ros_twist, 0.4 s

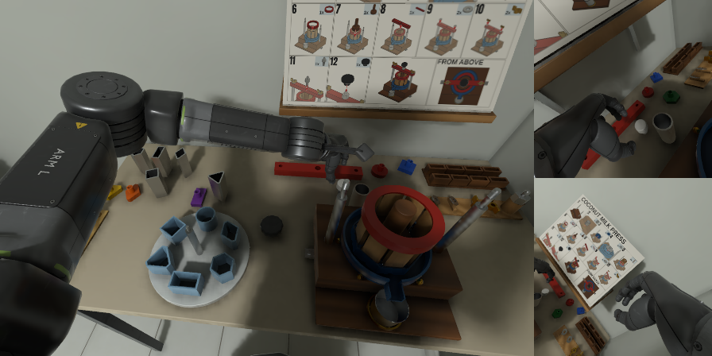R 589 -336 500, 21 15 -97, 79 56 26, 12, tips 14 33 124, 24 60 126, 6 61 125, -10 40 66, -21 39 60. L 581 3 113, 10 -21 -97, -97 18 -14, 48, tips 15 -15 124, 23 -78 125, 6 -78 125, -10 -40 66, -21 -39 59. Base. Head 18 43. Camera 112 24 575, 63 22 -74, 30 -95 -3

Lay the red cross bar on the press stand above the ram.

right_twist: {linear: {x: 0.000, y: 0.000, z: 0.000}, angular: {x: 0.00, y: 0.00, z: 0.00}}
right_gripper: {position: 0.012}
right_thumb: {thumb_x: 0.000, thumb_y: 0.000, thumb_z: 0.000}
right_index: {index_x: 0.000, index_y: 0.000, index_z: 0.000}
right_middle: {middle_x: 0.000, middle_y: 0.000, middle_z: 0.000}
right_ring: {ring_x: 0.000, ring_y: 0.000, ring_z: 0.000}
right_little: {little_x: 0.000, little_y: 0.000, little_z: 0.000}
left_twist: {linear: {x: 0.136, y: 0.085, z: -0.119}, angular: {x: -0.12, y: -0.11, z: 0.60}}
left_gripper: {position: 0.048}
left_thumb: {thumb_x: 0.000, thumb_y: 0.000, thumb_z: 0.000}
left_index: {index_x: 0.000, index_y: 0.000, index_z: 0.000}
left_middle: {middle_x: 0.000, middle_y: 0.000, middle_z: 0.000}
left_ring: {ring_x: 0.000, ring_y: 0.000, ring_z: 0.000}
left_little: {little_x: 0.000, little_y: 0.000, little_z: 0.000}
cmd_vel: {linear: {x: 0.000, y: 0.000}, angular: {z: 0.000}}
head: {pan: 0.00, tilt: 0.00}
